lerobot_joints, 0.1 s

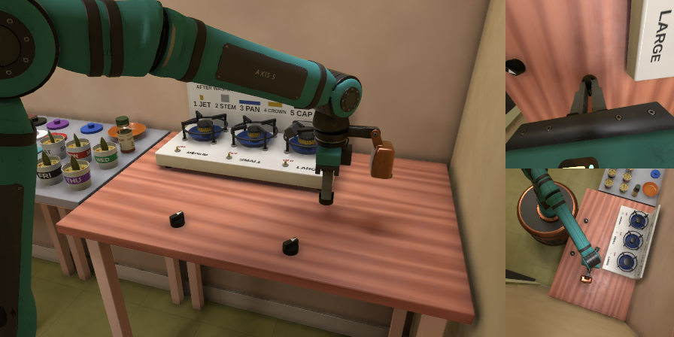R joints 18 11 101 0 67 46, 713 -217 55, 0 0 -100, 90 43 0, 9. Camera 45 -569 522, 67 56 -48, 63 -77 -2
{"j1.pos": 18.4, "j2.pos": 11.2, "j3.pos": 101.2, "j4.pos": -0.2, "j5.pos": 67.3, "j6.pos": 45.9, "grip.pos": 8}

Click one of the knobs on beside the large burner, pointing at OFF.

{"j1.pos": 16.0, "j2.pos": 10.6, "j3.pos": 99.4, "j4.pos": -0.1, "j5.pos": 69.7, "j6.pos": 28.9, "grip.pos": 0}
